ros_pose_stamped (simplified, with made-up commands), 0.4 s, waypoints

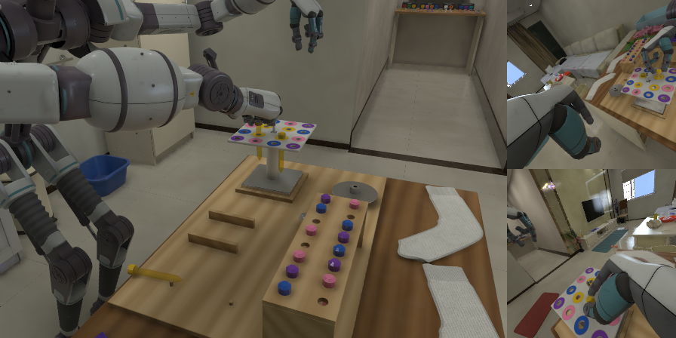R 678 130 217, -36 64 -68, 88 47 -2, 6, tips 22 39 153, 24 75 155, 9 56 78. L 672 483 347, 1 0 -100, -91 42 -1, 17, tips 22 -32 153, 23 -85 155, 9 -54 93. Base. Camera 1095 -751 571, -39 80 -45, 90 44 -1
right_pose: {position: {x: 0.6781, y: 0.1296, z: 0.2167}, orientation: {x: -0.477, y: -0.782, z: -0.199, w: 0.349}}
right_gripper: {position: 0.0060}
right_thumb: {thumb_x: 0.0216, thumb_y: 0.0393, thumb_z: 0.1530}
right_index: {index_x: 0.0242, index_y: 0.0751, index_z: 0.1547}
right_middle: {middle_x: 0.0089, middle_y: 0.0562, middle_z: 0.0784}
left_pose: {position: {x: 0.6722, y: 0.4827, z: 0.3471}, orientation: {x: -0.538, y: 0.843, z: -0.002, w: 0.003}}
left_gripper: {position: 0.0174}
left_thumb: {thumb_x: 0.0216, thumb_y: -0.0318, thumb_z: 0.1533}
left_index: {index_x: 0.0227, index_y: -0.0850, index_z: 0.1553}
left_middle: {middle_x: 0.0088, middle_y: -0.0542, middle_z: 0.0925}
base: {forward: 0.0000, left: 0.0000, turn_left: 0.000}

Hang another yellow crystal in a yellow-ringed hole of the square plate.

right_pose: {position: {x: 0.6781, y: 0.1296, z: 0.1927}, orientation: {x: -0.477, y: -0.781, z: -0.199, w: 0.349}}
right_gripper: {position: 0.0000}
right_thumb: {thumb_x: 0.0223, thumb_y: 0.0507, thumb_z: 0.1500}
right_index: {index_x: 0.0248, index_y: 0.0648, index_z: 0.1516}
right_middle: {middle_x: 0.0089, middle_y: 0.0562, middle_z: 0.0782}
left_pose: {position: {x: 0.6727, y: 0.4826, z: 0.3463}, orientation: {x: -0.537, y: 0.844, z: 0.000, w: 0.005}}
left_gripper: {position: 0.0168}
left_thumb: {thumb_x: 0.0217, thumb_y: -0.0319, thumb_z: 0.1533}
left_index: {index_x: 0.0227, index_y: -0.0849, index_z: 0.1552}
left_middle: {middle_x: 0.0088, middle_y: -0.0543, middle_z: 0.0927}
base: {forward: 0.0007, left: 0.0002, turn_left: 0.000}
